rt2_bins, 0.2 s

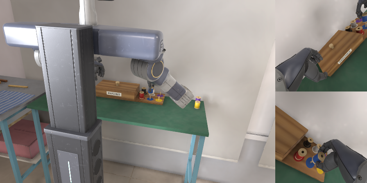R 631 -141 96, 14 0 -99, 99 1 14, 26, tips 15 24 124, 24 66 125, 5 66 125, -11 43 56, -22 42 51. L 562 213 163, 11 0 -99, -97 24 -10, 45, tips 15 -16 125, 20 -77 125, 4 -76 125, -12 -77 121, -27 -79 109. Base. Camera -645 -347 631, 89 21 -40, 24 -97 4

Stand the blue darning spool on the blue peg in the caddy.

0 128 129 124 128 128 128 223 128 128 128 128 128 128 128 128 128 128 128 128 128 128 128 128 128 128 128 128 128 135 128 128 128 128 128 128 128 128 128 128 128 128 128 128 128 128 128 128
